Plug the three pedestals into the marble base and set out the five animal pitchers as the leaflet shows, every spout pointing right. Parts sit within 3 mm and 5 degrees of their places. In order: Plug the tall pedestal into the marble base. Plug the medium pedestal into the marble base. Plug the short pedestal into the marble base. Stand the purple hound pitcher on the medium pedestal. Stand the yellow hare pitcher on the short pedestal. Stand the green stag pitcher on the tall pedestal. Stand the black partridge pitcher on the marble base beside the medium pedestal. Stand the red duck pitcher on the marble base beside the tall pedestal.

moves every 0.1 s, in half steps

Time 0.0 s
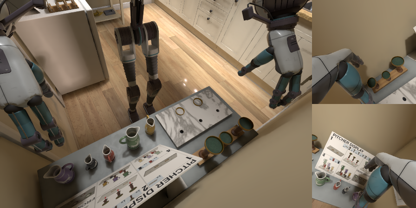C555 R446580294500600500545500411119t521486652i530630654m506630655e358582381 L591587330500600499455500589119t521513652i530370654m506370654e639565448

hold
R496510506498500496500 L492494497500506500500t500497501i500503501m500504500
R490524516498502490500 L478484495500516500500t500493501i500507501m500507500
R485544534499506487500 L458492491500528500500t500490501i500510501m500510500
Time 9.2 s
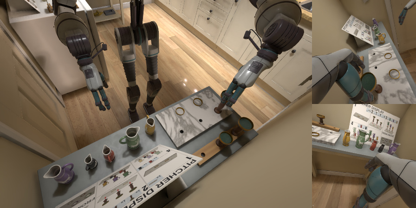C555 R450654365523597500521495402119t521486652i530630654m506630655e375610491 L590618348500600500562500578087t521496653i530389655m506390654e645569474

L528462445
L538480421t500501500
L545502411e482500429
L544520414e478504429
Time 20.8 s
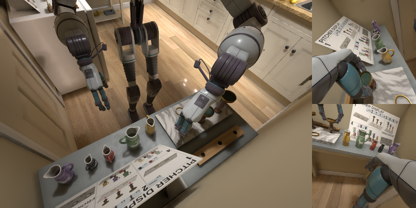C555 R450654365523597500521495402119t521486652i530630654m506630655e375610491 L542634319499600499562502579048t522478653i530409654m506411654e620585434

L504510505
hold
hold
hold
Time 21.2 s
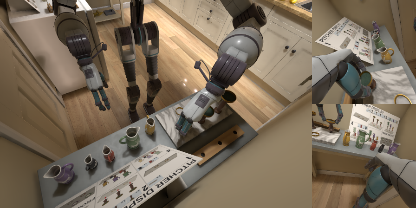C555 R450654365523597500521495402119t521486652i530630654m506630655e375610491 L542634319498600497562503579048t522478653i530409654m506411654e621586436

hold
L501502502
L503504501
L502506499
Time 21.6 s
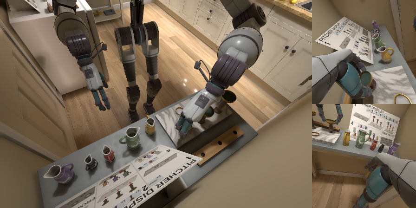C555 R450654365523597500521495402119t521486652i530630654m506630655e375610491 L542635320498600497562503579048t522478653i530409654m506411654e621586436

L500508500
hold
hold
hold
hold
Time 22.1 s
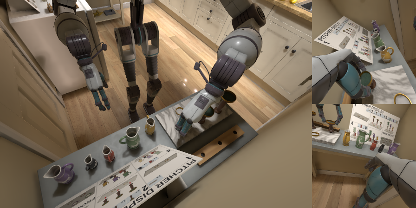C555 R450654365523597500521495402119t521486652i530630654m506630655e375610491 L542636320498600497562503579048t522478653i530409654m506411654e621587436

L500506500
L500514500
L500518500
L500514500
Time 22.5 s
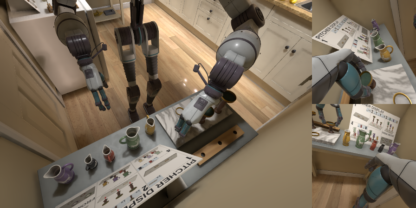C555 R450654365523597500521495402119t521486652i530630654m506630655e375610491 L542639320498600498562503579048t522478653i530409654m506411654e620588437

L500508500
hold
hold
L500504500t500493499i500505499m500502500
Lt500498500i500502500m500501500
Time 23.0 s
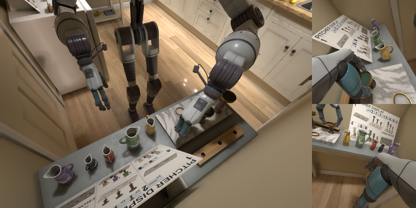C555 R450654365523597500521495402119t521486652i530630654m506630655e375610491 L542639319498600497562503579048t521478653i530409654m506411654e620588437

Lt500501500i500499500m500499500
hold
L500502500t500501500i500499500m500499500
Li500499500m500499500
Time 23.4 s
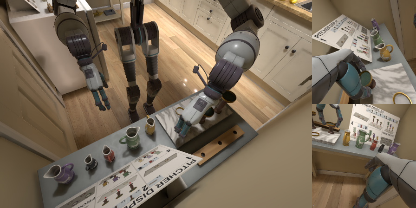C555 R450654365523597500521495402119t521486652i530630654m506630655e375610491 L542640320498600497562503579051t521480653i530407655m506410654e620588437

L500500500t501503500i500497500m500497500
L500496500t501506500i500493500m500491500
L500478500t500509500i500491500m500488500
L498456501i499492500m500490500
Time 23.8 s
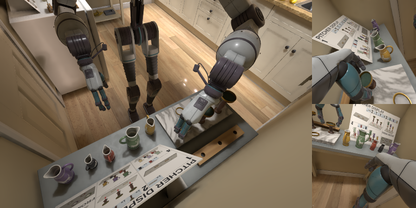C555 R450654365523597500521495402119t521486652i530630654m506630655e375610491 L542637320498600497562503579068t522487653i530399655m505399654e620588437

L486432502t500503500e511472486
L470422507e508470479
L454422510m500499500
L446434512
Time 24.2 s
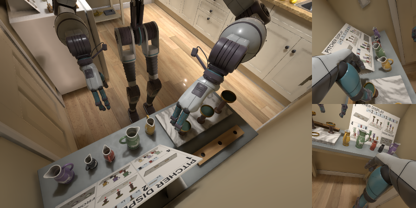C555 R450654365523597500521495402119t521486652i530630654m506630655e375610491 L535620321498600497562503579073t522489653i529396655m505396654e621582433

L451460509
L466484507
L483500506
hold
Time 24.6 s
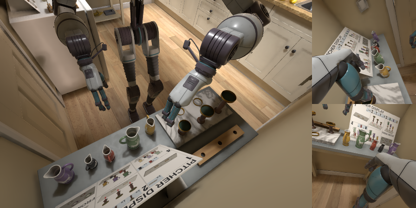C555 R450654365523597500521495402119t521486652i530630654m506630655e375610491 L528617323498600497562503579073t522489653i529396655m505396654e619582429

L500500500
hold
hold
B500497500
B501492500
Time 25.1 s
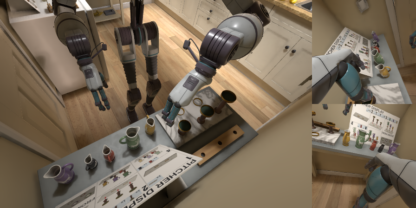C555 R449654365523597500521495402119t521486652i530630654m506630655e375610490 L528617323498600497562503579073t522489653i529396655m505396654e619582429

B501486500
B502481500
B502476500
B503472500
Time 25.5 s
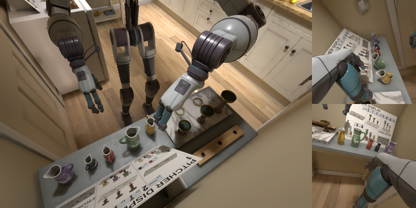C555 R442654360523597500521495402119t521486652i530630654m506630655e368610486 L520617318498600497562503579073t522489653i529396655m505396654e612582425

B503468500
B503466500
B503465500
B503464500
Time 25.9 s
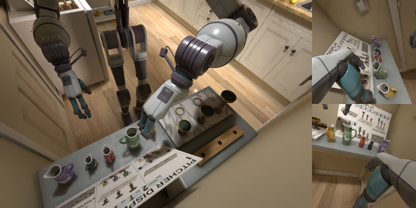C555 R429654352523597500521495402119t521486652i530630654m506630655e356610479 L507617310498600497562503579073t522489653i529396655m505396654e600582418

B503465500
B503466500
B503468500
B503471500
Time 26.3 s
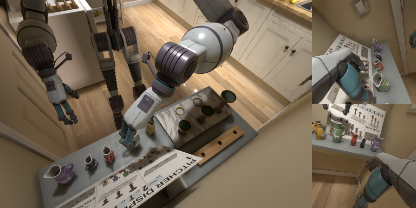C555 R416654344523597500521495402119t521486652i530630654m506630655e343610471 L495617302498600497562503579073t522489653i529396655m505396654e587582410

B503475500
B502480500
B501485500
B501490500
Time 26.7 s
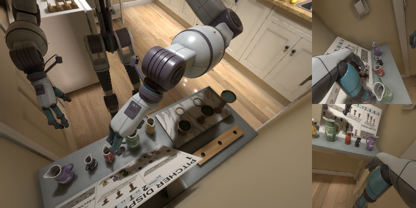C555 R409655340523597500521495402119t521486652i530630654m506630655e335610466 L488617298498600498562503579073t522489653i529396655m505396654e579582405

hold
hold
hold
L487486495500492500500t500499500
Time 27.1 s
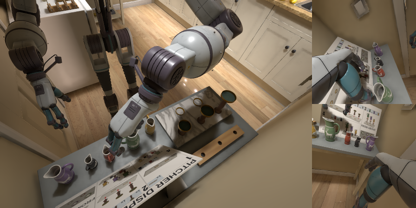C555 R409654340523597500521495402119t521486652i530630654m506630655e334610465 L488617298498600498561503579073t522489653i529396655m505396654e578582404

L464474484500482500500t500494500i500504500m500502500
L434480471502468499500t500498500i500501500m500501500
L414498463501456497500t500496500i500503500m500502500
L403508457501450497500t500501500i501500500
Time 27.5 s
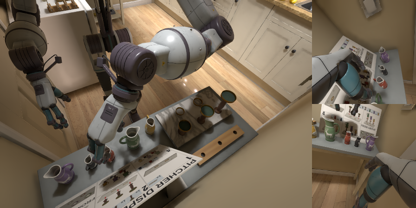C555 R409654340523597500521495402119t521486652i530630654m506630655e334610465 L473614291499600499538502592067t522485653i530399655m505397654e568585395

L402512455499448498500
L401514458499448498500t500501500e385526432
L399514458499448498500e379518433
L400512456498448496500i499500500e369512437
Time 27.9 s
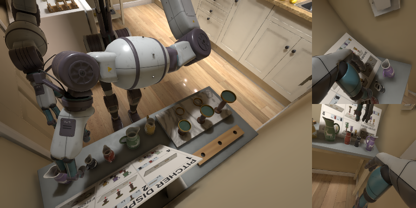C555 R409654340523597500521495402119t521486652i530630654m506630655e334610465 L452617281499600500500500600067t522486653i530398655m505398654e544591380

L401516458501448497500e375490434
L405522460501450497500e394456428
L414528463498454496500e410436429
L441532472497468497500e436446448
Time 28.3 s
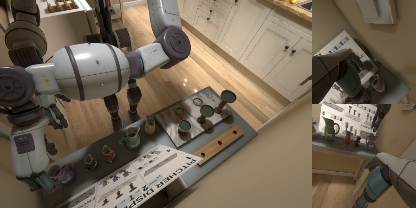C555 R409654339523597500521495402119t521486652i530630654m506630655e334610465 L432622273500600501465499594067t522486653i529398655m505398654e520583366

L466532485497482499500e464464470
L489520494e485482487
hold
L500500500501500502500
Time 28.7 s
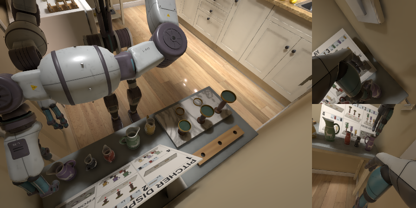C555 R409654340523597500521495402119t521486652i530630654m506630655e334610465 L430625272500600500460500592067t522486653i529398655m505398654e515578362

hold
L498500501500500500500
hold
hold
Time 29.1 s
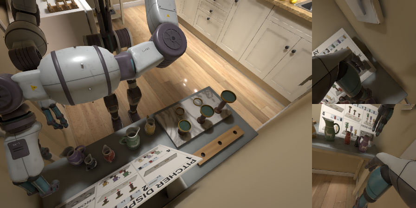C555 R409654340523597500521495402119t521486652i530630654m506630655e334610465 L430626272500600500460500592067t522486653i529398655m505398654e515579362

L506486513e519482493
L513474529e538462487
L523478553500498500500e558452491
L530498570e562474505
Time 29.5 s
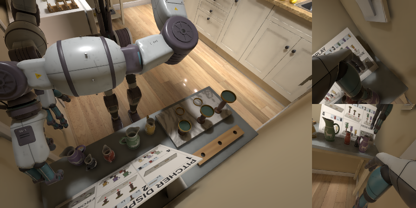C555 R409654339523597500521495402119t521486652i530630654m506630655e334610465 L433622280500600499459501591067t522486653i529398655m505398654e523572360

L524516557e543502513
L514526535e521516512
L505518515
hold
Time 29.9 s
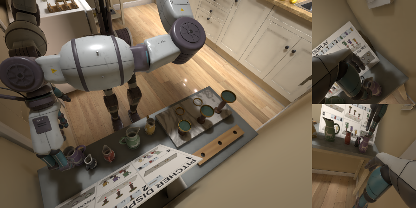C555 R409654340523597500521495402119t521486652i530630654m506630655e334610465 L436626287500600499459500591067t522486653i529398655m505398654e529574363

hold
hold
L505522506502498499500t500498500i500502500m500501500
L507542510t500495500i500505500m500505500
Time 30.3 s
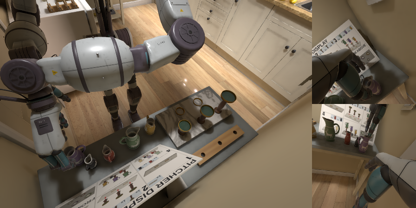C555 R409654340523597500521495402119t521486652i530630654m506630655e334610465 L436629288500600501459499591066t522485653i529399655m505399654e529574363

L503552507t500492500i500508500m500508500
L501542502t500490500i500510500m500510500e499514507
L500528500t500489500i500511500m500511500
Lt500490500i500511500m500511500
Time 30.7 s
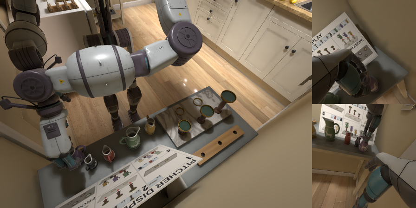C555 R409654340523597500521495402119t521486652i530630654m506630655e334610465 L437637288500600501459499591041t522473653i529412655m505412654e529578365

Lt500491500i500505500m500510500
Lt499500500i500505500m500504500
Lt500501500i500501500m500499500
L500500500t500497499i500504499m500499500
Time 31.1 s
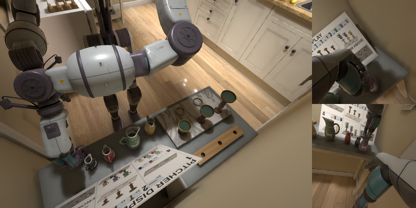C555 R409654340523597500521495402119t521486652i530630654m506630655e334610465 L437637288500600501459499591034t521471654i529417655m505417654e529578365

Lt501490498i500506498m500502499
Lt501488497i500507498
L500496500t501490498
L500476500t501490498i500509498m500503500
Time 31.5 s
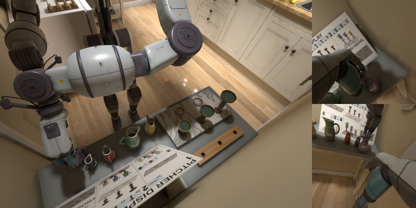C555 R409654340523597500521495402119t521486652i530630654m506630655e334610465 L437636288500600501459499591029t521468653i530417654m505419654e529578365

L503450501
L511424504i500510498e517466490
L521408508e528456489
L537404514500502500500e541456494
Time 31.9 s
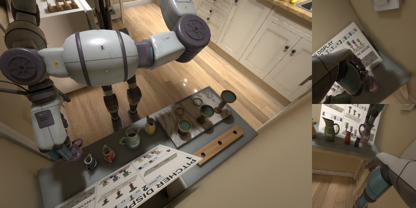C555 R409654339523597500521495402119t521486652i530630654m506630655e334610465 L440619290500600500459500591029t521468653i530418655m505420654e533572364

L553414520e554462503
L569426525e568468515
L581436528502502499500e577470524
L591452531e585476536
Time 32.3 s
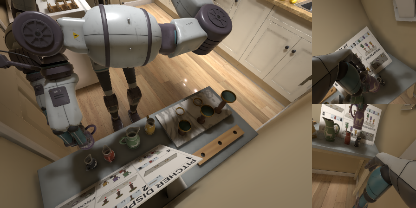C555 R409654340523597500521495402119t521486652i530630654m506630655e334610465 L455604295500600500460500592029t521468653i530418655m505420654e547565367

L597462532502502499500e587480546
L600472535502502499500e589484554
L601484537502502499500e588486561
L601490537502502499500e587490568
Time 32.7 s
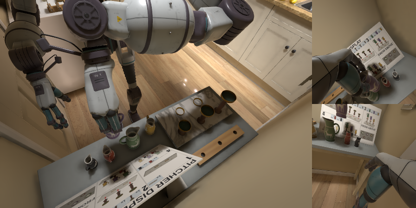C555 R409654340523597500521495402119t521486652i530630654m506630655e334610465 L477599303500600500462500592029t521468653i530418655m505420654e566561378

L601492537502502499500e585488573
L601500537503502501500e581490579
L601502537503502501500e579490585
L601502537500504500500e574488589
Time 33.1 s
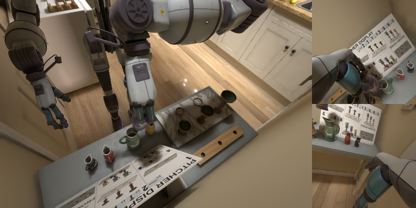C555 R409654340523597500521495402119t521486652i530630654m506630655e334610465 L499598311500600500464500593029t521468653i530418655m505420654e584559395

L601502537e570484593
L601502537e564482596
L601500537502502499500e556480597
L601504537e552480599
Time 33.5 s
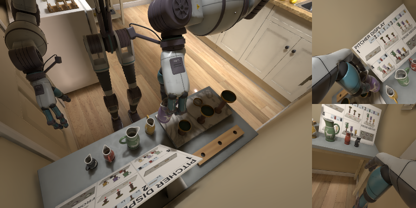C555 R409654340523597500521495402119t521486652i530630654m506630655e334610465 L521599319501600500466500594029t521468653i530418655m505420654e598556416

L600502535501502502500e547478602
L601504537501502502500e542478604
L603500536500502500500e536474602
L601502537500502500500t502490498m501502499e531472600
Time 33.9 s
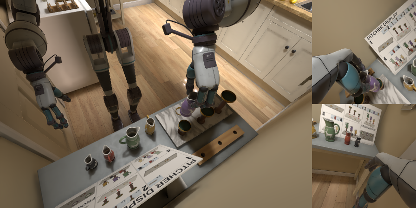C555 R409654340523597500521495402119t521486652i530630654m506630655e334610465 L543600327500600500467500594029t521468653i530418655m505420654e608550439

L600504535500502500500e526472598
L597508534500502500500e519474593
L589516531500502500500e512480583
L564526523
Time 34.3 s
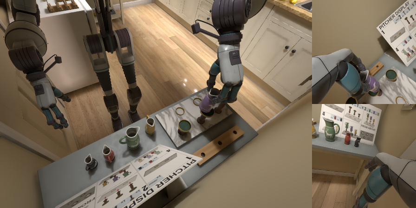C555 R409654340523597500521495402119t521486652i530630654m506630655e334610465 L563602334500600500469500595029t522468653i530418655m506420654e612545458

L535528514
L514520507
hold
hold
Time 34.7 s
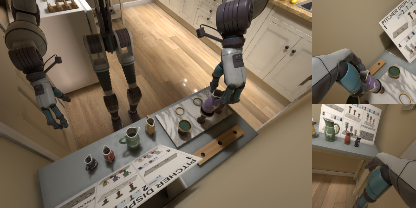C555 R409654339523597500521495402119t521486652i530630654m506630655e334610465 L566606335500600500469500595029t522468653i530418655m506420654e612545463

hold
hold
hold
L499506498497498497500
L499512498495496494500
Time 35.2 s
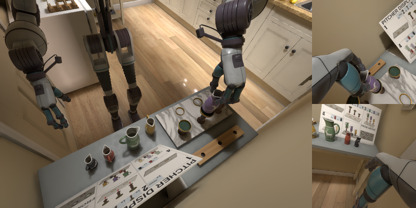C555 R409654340523597500521495402119t521486652i530630654m506630655e334610465 L566606335501600499468501595029t522468653i530418655m506420654e612546463

L498516501
L500516500499498498500
L500514500
L500510500
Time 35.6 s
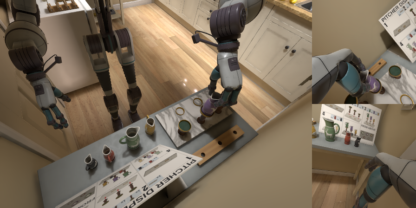C555 R409654340523597500521495402119t521486652i530630654m506630655e334610465 L566610335503600498466503594029t522468653i530418655m506420654e612548463

L500504500
L500502500t503490498m500502499
hold
hold
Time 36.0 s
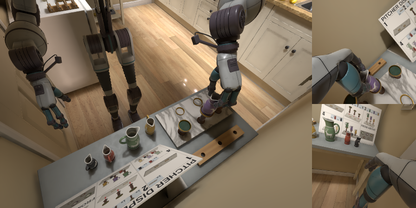C555 R409654340523597500521495402119t521486652i530630654m506630655e334610465 L566610335503600498466503594029t523468653i530418655m506420654e612548463

L500502500t501492498i499507498
Lt500497500i500502500m500501500
L500502500t499500500i500499500m500499500
Lt500501500
Li500499500m500499500
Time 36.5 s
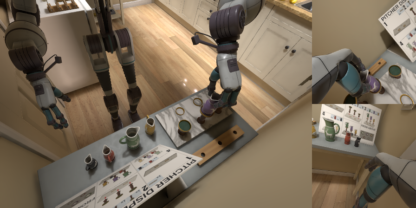C555 R409654340523597500521495402119t521486652i530630654m506630655e334610465 L566611335503600498466503594031t522470653i530416655m506420654e612548463

Lt500501500i500499500m500498500
Lt500503500i500497500m500496500
Lt500507500i500493500m500491501
Lt500509500i500490500m500489501
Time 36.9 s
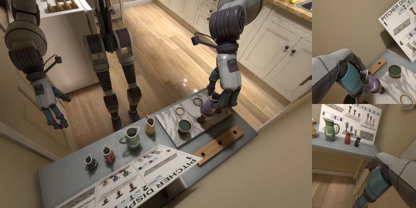C555 R409654340523597500521495402119t521486652i530630654m506630655e334610465 L566611335503600498466503594039t522473653i530413655m506415654e612548463

L500496500t499510500i500489500m500488501
L500478500t499508500i500491500m500490500
L500454500500498500500t500504500
L489432496500492500500i500498500e505476487
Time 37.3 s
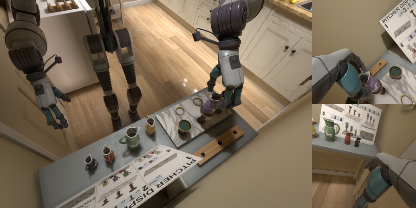C555 R409654340523597500521495402119t521486652i530630654m506630655e334610465 L566606335503600498466503594062t521483653i530401655m506401655e612547463

L475424494501484502500e502480466
L452452487501470502500e495504432
L430492482503456501500e484530399
L421518477502450499500e472546378
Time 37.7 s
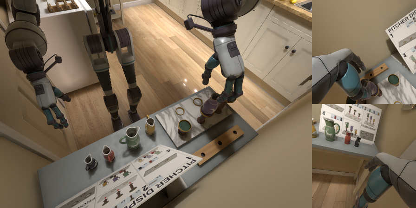C555 R409655340523597500521495402119t521486652i530630654m506630655e334610465 L557596333502600499446502584063t522484653i530401655m506401654e611547450

L421524477502448499500e462550374
L418536481502448499500e450558373
L418534481502450499500e440560376
L418536481502450499500e437544377
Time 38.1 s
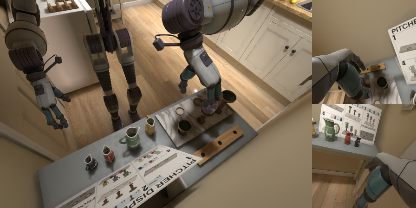C555 R409654339523597500521495402119t521486652i530630654m506630655e334610465 L540602328501600499419501558063t522483653i530401655m506401654e601559424

L418538481502450499500e441496373
L425532480502452499500e452436372
L432528481502454499500e453412379
L433532483502454499500e441422386
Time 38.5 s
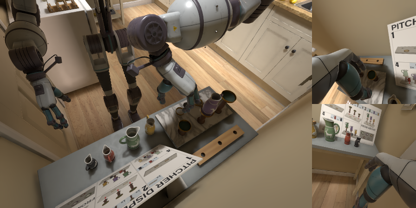C555 R409654339523597500521495402119t521486652i530630654m506630655e334610465 L524610325500600499403500525063t522483653i530401655m506401654e590550398

L426538483500452500500e427444390
L429550484500454500500e422462404
L439566487503460501500e425476420
L457564489503472501500e442476441
